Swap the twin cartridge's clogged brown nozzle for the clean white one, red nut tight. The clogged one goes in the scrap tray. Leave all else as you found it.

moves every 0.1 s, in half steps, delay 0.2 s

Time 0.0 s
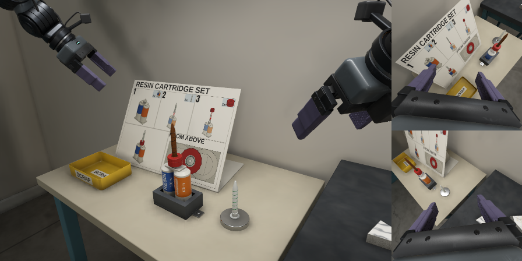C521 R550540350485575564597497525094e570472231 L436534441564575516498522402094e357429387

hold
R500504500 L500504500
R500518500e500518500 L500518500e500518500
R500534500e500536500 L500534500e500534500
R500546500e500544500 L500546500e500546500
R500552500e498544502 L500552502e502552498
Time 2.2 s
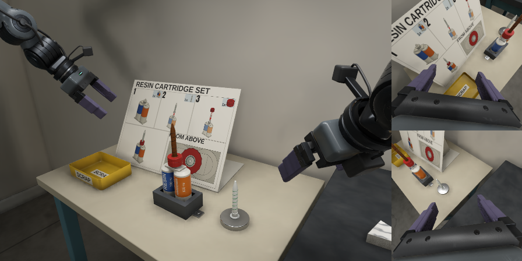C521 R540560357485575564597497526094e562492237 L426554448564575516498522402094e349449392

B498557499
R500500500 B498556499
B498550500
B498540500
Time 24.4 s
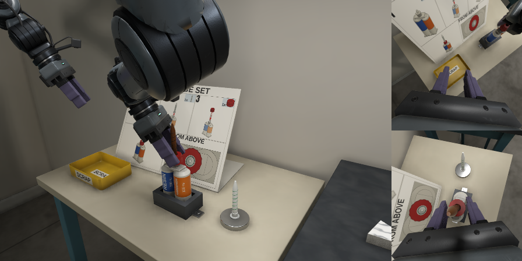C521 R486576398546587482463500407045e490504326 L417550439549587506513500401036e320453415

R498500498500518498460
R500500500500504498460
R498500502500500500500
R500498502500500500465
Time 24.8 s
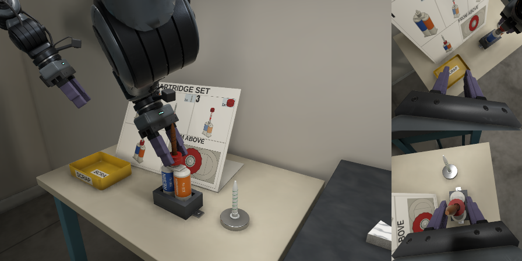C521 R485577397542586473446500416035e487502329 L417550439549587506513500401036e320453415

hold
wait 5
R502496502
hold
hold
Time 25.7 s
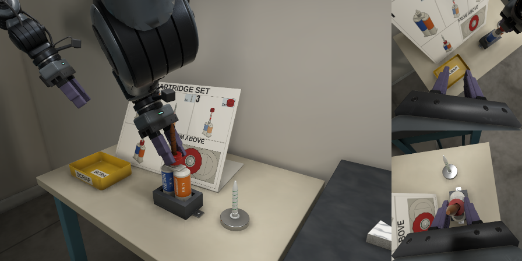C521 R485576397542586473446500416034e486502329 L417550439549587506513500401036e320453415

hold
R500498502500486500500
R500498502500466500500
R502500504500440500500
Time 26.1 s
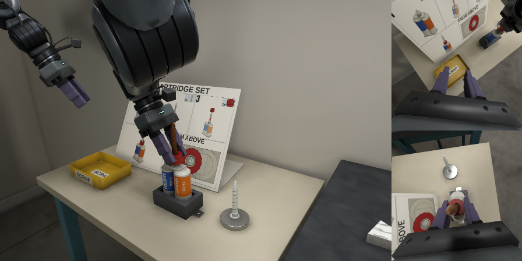C521 R486576397542587473447500415034e487503329 L417550439549587506513500401036e320453415

R503500506500416500500
R503498506502402500500
R501498506502394500500
R499498508500392500500e596484457
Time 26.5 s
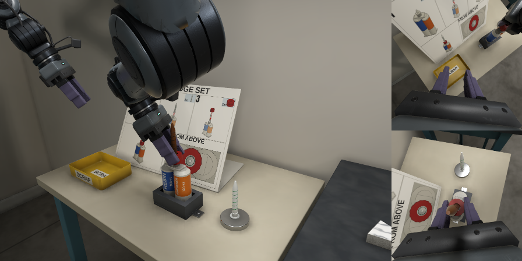C521 R486576398550587503507500400034e500505320 L417550439549587506513500401036e320453415

R499498510500390500500e601470465
R497498508500390500500
R495498507500392500500
R495498506500392500500
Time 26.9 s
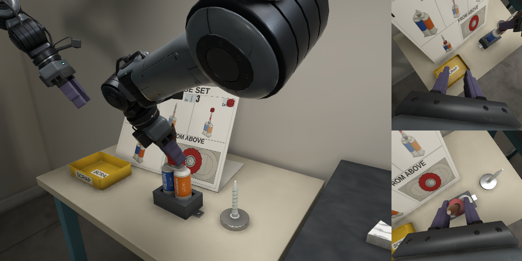C521 R485576399535587536572500431034e522498312 L417550439549587506513500401036e320453415

R496496504502390500500e578426507
R496498504502390500500
R494498503500390500500
R496498502500390500500
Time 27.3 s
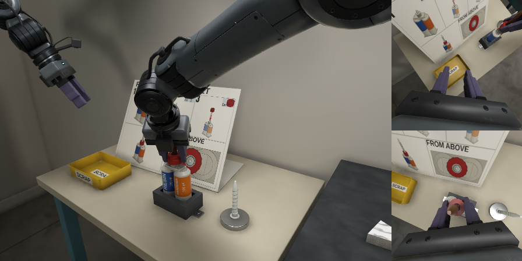C521 R484576400496587550600500508034e539483314 L417550439550587506513500401036e320453415

R496498500500390500500
R496498500500390500500
R496498498500392500500
R498498498500398500500
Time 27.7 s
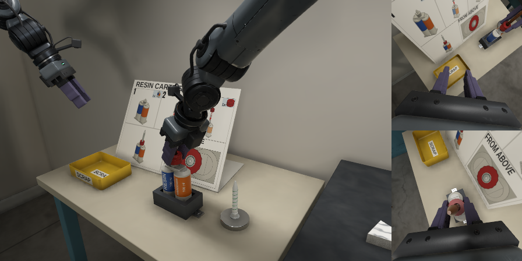C521 R483576399460587530560500580034e540471328 L417550439550587506513500401036e320453415

R498500498502406500500
R500498500502432498500
R500498502502458498511
R502498502502480500500
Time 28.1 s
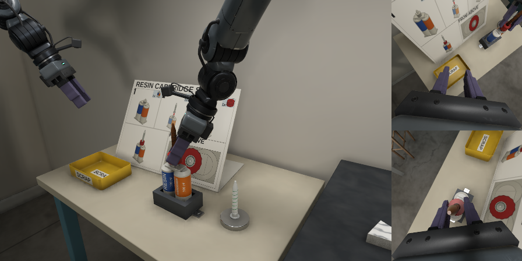C521 R483576398450586495490500600034e526463347 L417550439549587506513500401036e320453415

R502498504500494500500
hold
R498502500500502500500
R498502500500514500500
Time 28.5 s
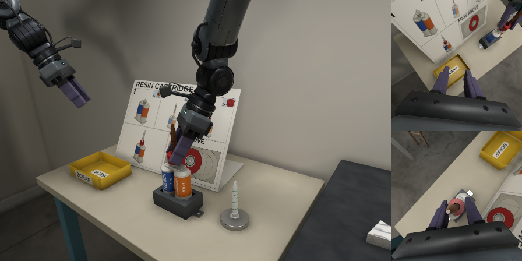C521 R483576398451586488477500597045e523462350 L417550439549587506513500401036e320453415

R500500500500532500500
R502500502500560500500
R502502504500584500500
R502500504502600500500
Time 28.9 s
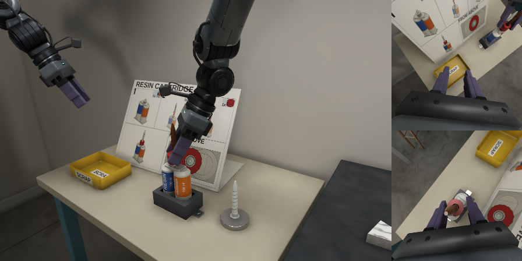C521 R482576399450587497495500600045e531465343 L417550439550587506513500401036e320453415

R501498506502608500500
R504498504500610500500
R504500504500610500500
R504500502502610500500
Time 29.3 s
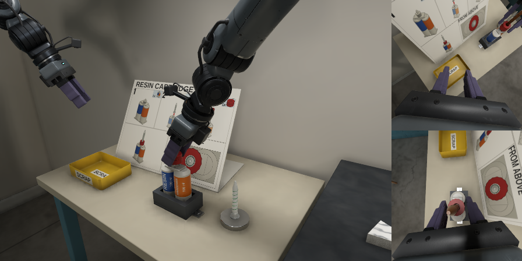C521 R483576399463587533566500575045e541475321 L417550439550587506513500401036e320453415

R504500502502610500500
R504502500500610500500
R504502500500608500500
R502502498500610498500
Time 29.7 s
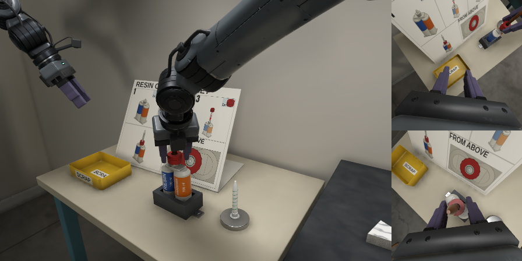C521 R485576400499587550600500500045e535488313 L417550439549587506513500401036e320453415

R502500496500610498500
R500500496500608500500
R501502494500610500500
R499502494498610498500
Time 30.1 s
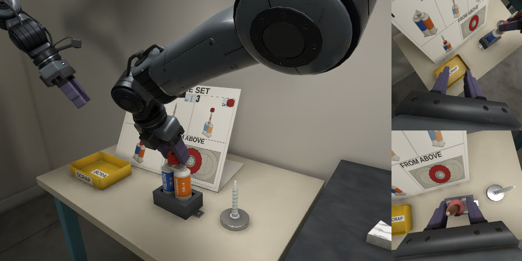C521 R486576399540587530559501419045e515502313 L417550439549587506513500401036e320453415

R496500496498608498500
R494500495500602500500
R494500495500594500500
R494500497498568500500
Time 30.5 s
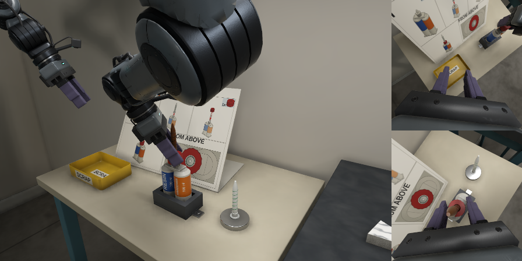C521 R486576398549587495489500401045e494505323 L417550439549587506513500401036e320453415

R496500500498540500460
R498500498500518498460
R500500500500506498460
R500498502500500500500
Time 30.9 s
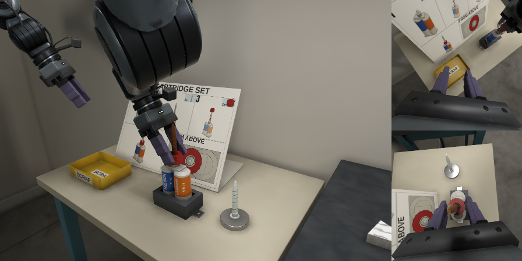C521 R486576397542587473447499415045e487502329 L417550439549587506513500401036e320453415

R500498502500498500462
hold
hold
hold
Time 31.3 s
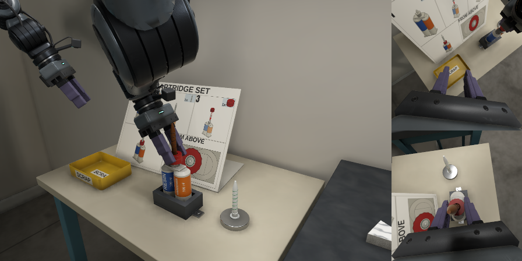C521 R485576397542586473446500416035e486502329 L417550439549587506513500401036e320453415

R500498502502486500500
R500498504502468500500
R501498506502442500500
R501498508500416502500
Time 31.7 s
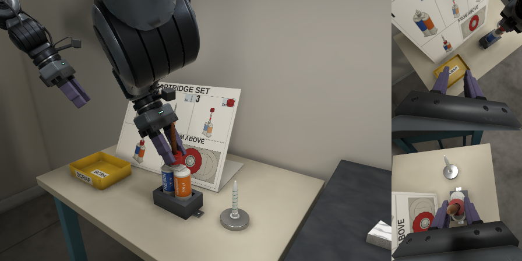C521 R486576397544586476453500412035e489503327 L417550439549587506513500401036e320453415

R501498508502400502500
R499498508502394500500
R497498508502392500500e598484457
R497498510500390500500e601470465
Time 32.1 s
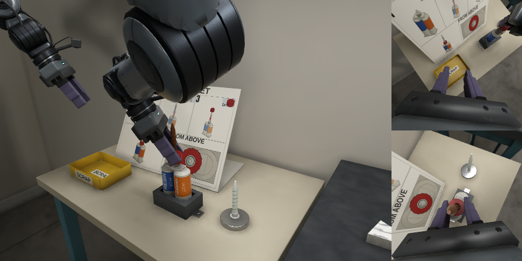C521 R486576399549587509517500401035e505504317 L417550439549587506513500401036e320453415

R495498507500390500500
R495498507502392502500
R493498505500392502500
R492498503500392500500
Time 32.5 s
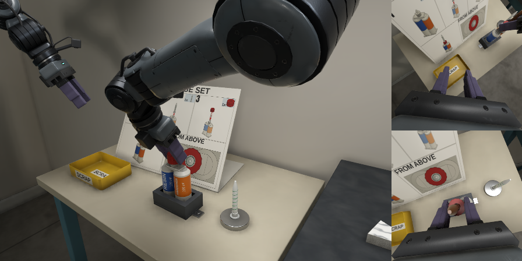C521 R485576400527587542585499448035e527494313 L417550439550587506513500401036e320453415

R494498503500392500500
R494500501500390502500
R494500501500390502500
R494500499500390500500
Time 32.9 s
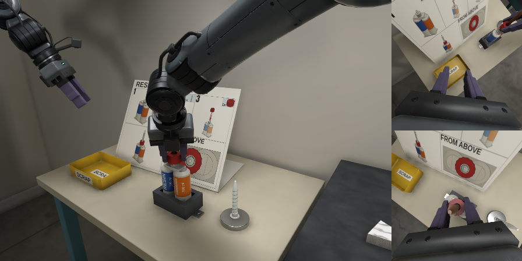C521 R484576400486587548596500529035e541479317 L417550439550587506513500401036e320453415

R494500497500392500500
R496500498500392500500
R498500498500398500500
R498500498500408500500
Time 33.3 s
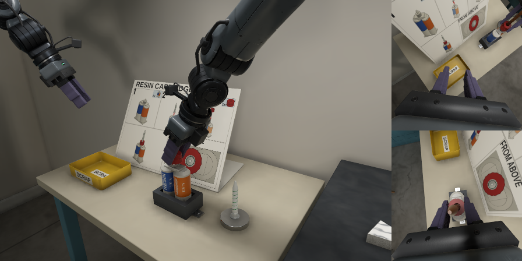C521 R482576398453587516532500595035e538467333 L417550439549587506513500401036e320453415

R500500500500432498500
R500498502500458498500
R500494502500480500500
R500486502
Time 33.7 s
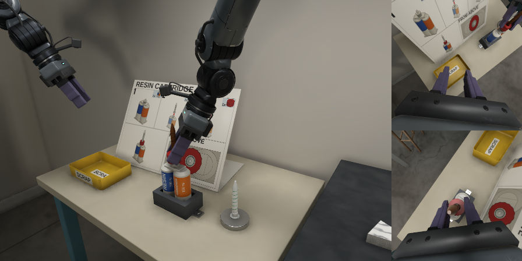C521 R482576398451587491482500598035e524462349 L417550439549587506513500401036e320453415

R500484502
R500486500
hold
R500496500
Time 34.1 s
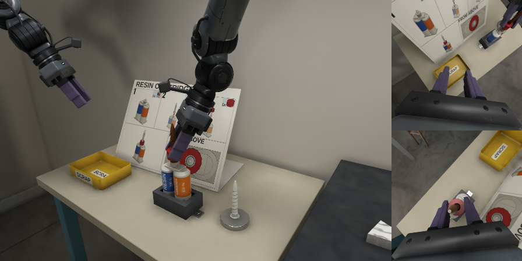C521 R482573398451587488477500597035e525460350 L417550439549587506513500401036e320453415

hold
hold
hold
hold
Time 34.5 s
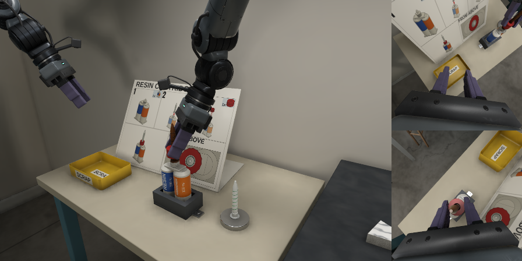C521 R482572398451587488477500597035e526459350 L417550439549587506513500401036e320453415

R500502500
hold
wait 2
R500488500
R500472500
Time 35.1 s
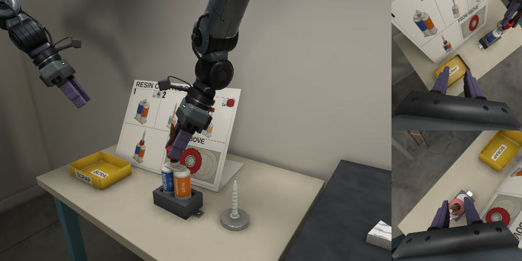C521 R482572398451586488477500597035e525459350 L417550439549587506513500401036e320453415

R502452500
R500436498 L502500498500500500497
R500430498 L511500491
R500430500 L524498481500498500500
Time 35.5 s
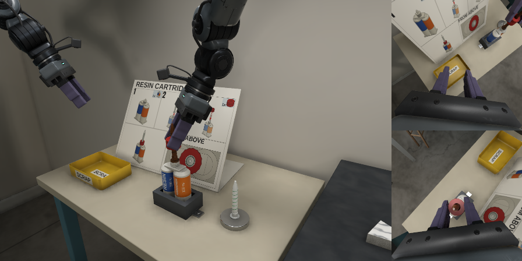C521 R482562398451587489477500597035e531452348 L417550439550587506513500401036e320453415

R502434500 L546496465500494500500
R510442503500504500500 L566494449500492500500
R529464509500516500500 L578496438500492502500
R552484518500530502500 L582494437500490502500
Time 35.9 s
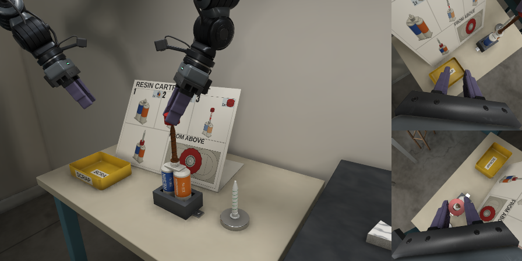C521 R483548398451587490479500598035e537443346 L427549431549587508516500401033e323462413

R573496529500542502500 L584494435500490500500
R589500534500548500500 L584494435500492500500
R597502535500552500500 L584494437500492502500
R600502538500554500500 L584492437500490502500
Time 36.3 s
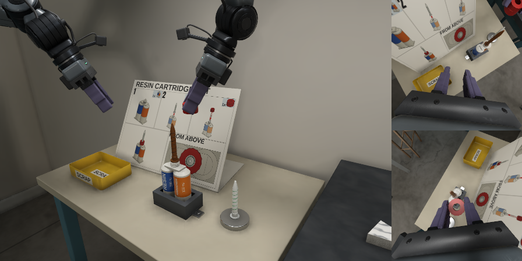C521 R499546404450587504508500600035e544444338 L445548417548587511523500403033e335481411

R601502536500554500500 L582494435500490502500e590574474
R599502536500554498500 L580496437500490502500e594568469
R589504530500548498500 L579502441500490500500e592556470
R577502527502540500500 L574508452500492500500e580542473
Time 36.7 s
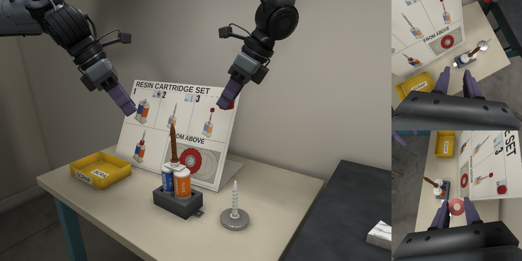C521 R521546412456587523548501588035e549447330 L464547402546588515531500405033e355497406

R554502520502530500500 L552514472
R531500514500518500500 L530518487500498500500
R511500505500508500500 L510514499
hold
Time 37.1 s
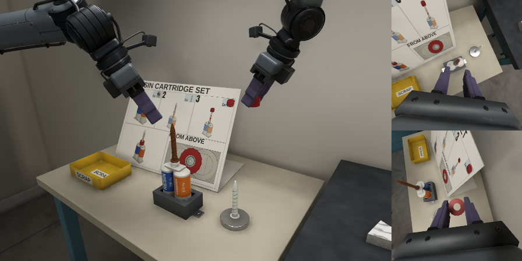C521 R534547417463586534568501574035e550449327 L476550395545588517535500406033e368503403

hold
R500500502
hold
hold
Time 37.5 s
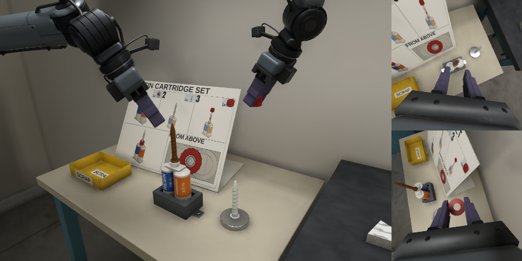C521 R534547417463586534568500573035e550449327 L476550395545588517535500406033e368503403

L506510503
L513524506500500500497
L523542509
L529556511
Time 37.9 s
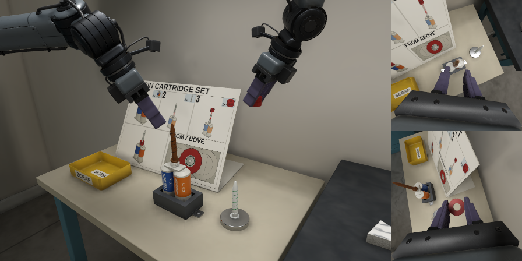C521 R534547417463586534568500574035e550449327 L478553396545588517535500406033e369502404

L529554511
L523546509
L517534506
L512522503
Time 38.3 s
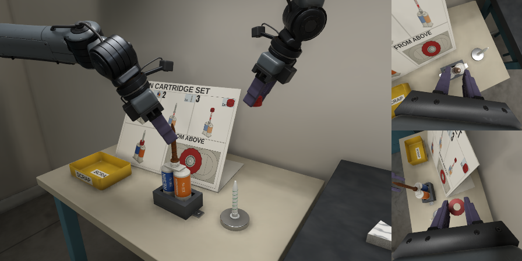C521 R534547417463586534568500574035e550449327 L484564398545588517535500406030e374501407

L506510503
hold
L500500500
L500500500500500500470
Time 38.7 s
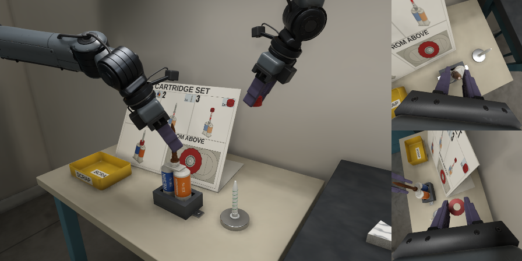C521 R534547417463586534568500574035e550449327 L485567399545588516534500406030e375501407

hold
hold
hold
hold
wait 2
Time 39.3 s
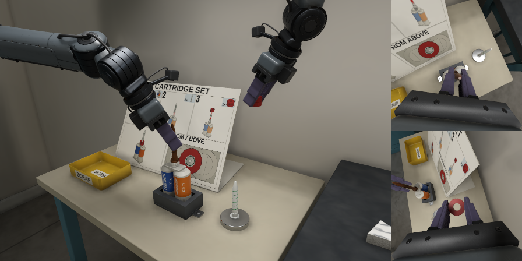C521 R534547417463586534568500574035e550449327 L485567399545588516534500406015e375501407

hold
L500494500
L500486500
L500478500
L500472500
L500474500e499506492
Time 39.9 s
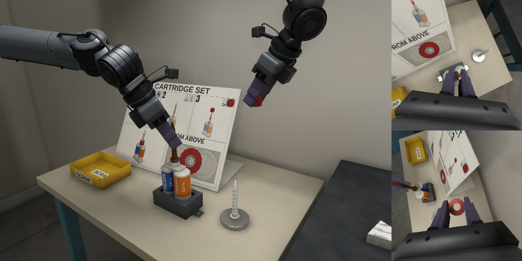C521 R534547417463586534568500574035e550449327 L485565399545588516534500406014e375501407

L500480500e499506490
L500490500
R500500500
hold
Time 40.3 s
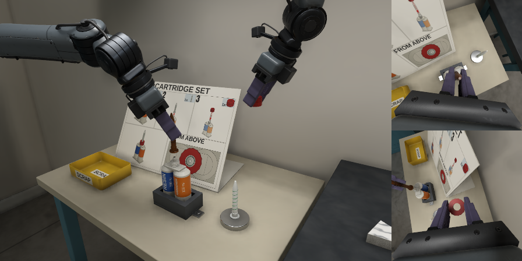C521 R534547417463586534568500574035e550449327 L485560399545588516535500406014e375502406

hold
hold
hold
L502498498
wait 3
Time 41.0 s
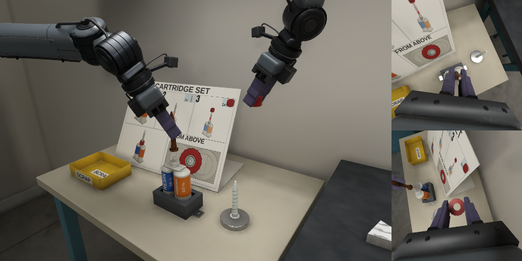C521 R534547417463586534568500574035e550449327 L486560399545588516534500406014e375502406

L489500507500496500500
L474500517500492500500
L450502532500484500500
L430502546500476500500
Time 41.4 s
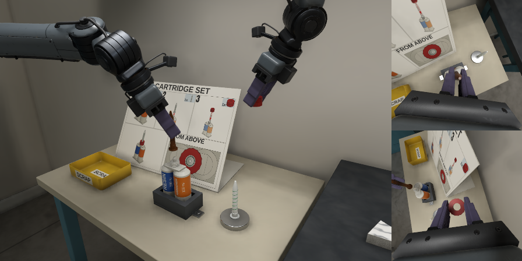C521 R534547416463586534568500574035e550449327 L483560400545588518537500407014e372501406

L417506555500472500500
L411510558500470500500e423474505
L411518558500470500500e427470504
L413524558500470500500e433466504
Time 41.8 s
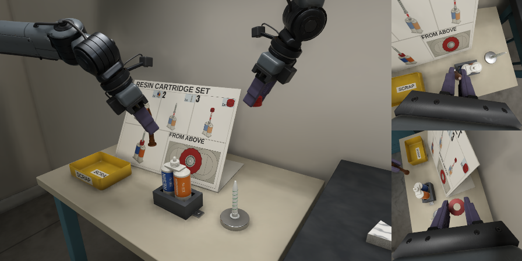C521 R534547417463586534568500574035e550449327 L465561412540588526555500417014e357496408

L413526558502470500500
L411528556502470500500
L411528556500470500500
L413528558500470500500
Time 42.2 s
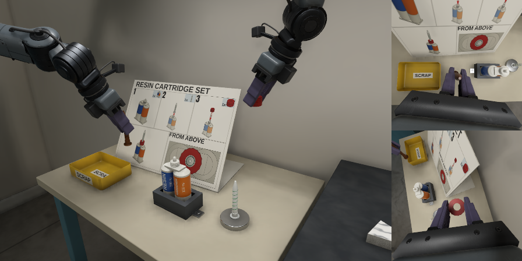C521 R534547417463586534568500574035e550449327 L443568426532588536575500434014e343488409

L413532556500470500500
L417538553500472500500
L430554544500476502500
L446570534500482502500
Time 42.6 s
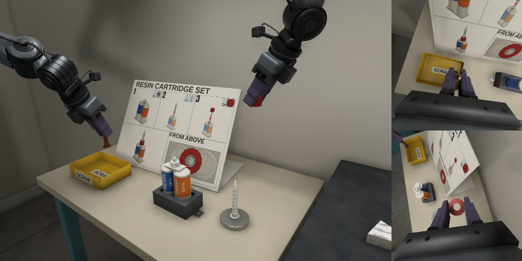C521 R534547417463586534568500574035e550449327 L426574437524588541587499450014e334482409

L470580517502490500500
L489582505502496500500
L500564500
L502540500
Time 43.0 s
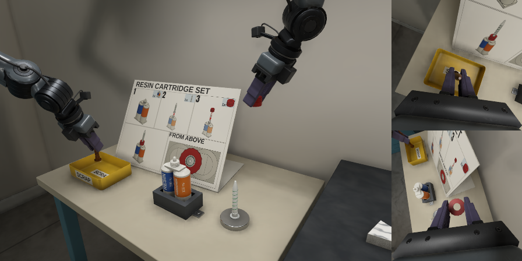C521 R534547417463586534568500574035e550449327 L418591442520588544591500458014e338487406

L500526500
L498520500
L500512498
hold
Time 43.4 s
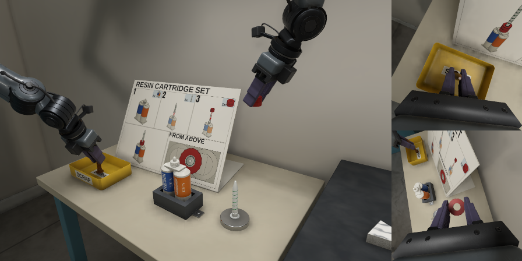C521 R534547417463586534568500574035e550449327 L419599442520588544591501458014e341491405

hold
hold
L500502498498500500520
hold
hold
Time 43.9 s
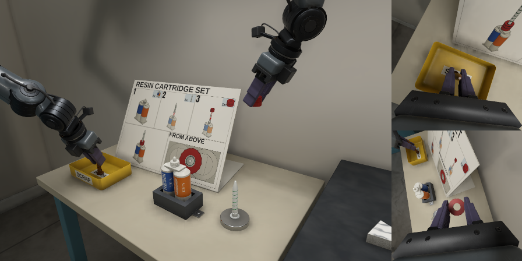C521 R534547417463586534568500574035e550449327 L419599442520588544591500458014e341491404

L500502498500500500500
hold
hold
L500498502
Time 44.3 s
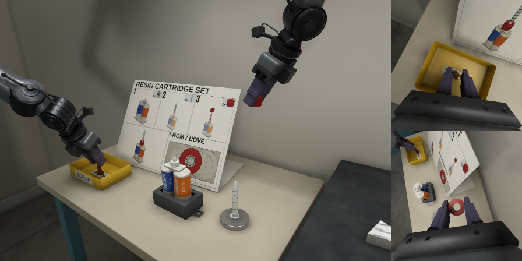C521 R534547416463586534568500574035e550449327 L419599442520588544591500458034e341491404

hold
L498492498
L497480490
L490460479
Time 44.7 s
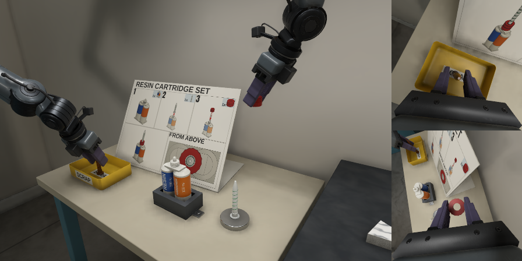C521 R534547417463586534568500574035e550449327 L419598442520588544591500459034e341490405

L486436468
L489424458e456462501
L504426450500504500500
L529442443502508498500
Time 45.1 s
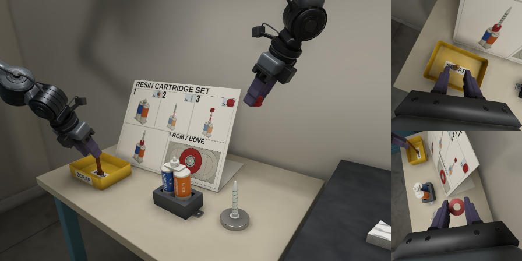C521 R534547417463586534568500574035e550449327 L416585435520588544591500458034e333483405

L559462440502512498500
L580478437502514498500
L588484436502514498500
L588486436502516500500
